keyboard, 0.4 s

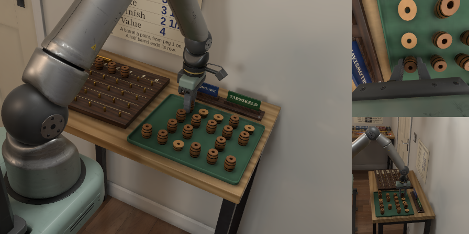R 102 641 939, 0 100 0, -40 0 -91, 29. Base. Camera 1526, 6 59 81, 100 -9 0

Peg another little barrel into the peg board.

> r8 x29
